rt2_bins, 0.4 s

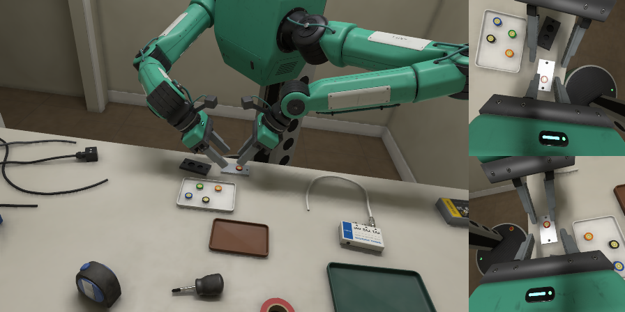R 427 328 45, -55 46 -69, 65 76 -1, 55. L 387 358 48, 36 -32 -87, -64 -77 1, 29. Camera 875 887 576, -53 -61 -59, -80 59 10

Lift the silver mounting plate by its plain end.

0 124 132 110 128 129 128 134 132 127 113 128 128 128 195
